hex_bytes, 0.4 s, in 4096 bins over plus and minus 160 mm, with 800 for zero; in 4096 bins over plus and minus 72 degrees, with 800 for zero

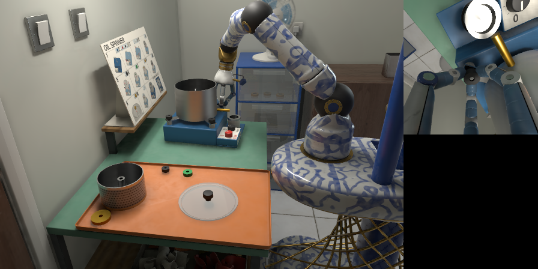R 67 487 1288, -13 99 -5, -92 -14 -38, 18, tips 0 -17 145, 17 8 146, -13 9 145. Base. Camera 594, -2 44 90, 100 4 0

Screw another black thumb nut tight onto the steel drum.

8028058008067F7851D1780680280C7EE8098007FD7FA80D800800800
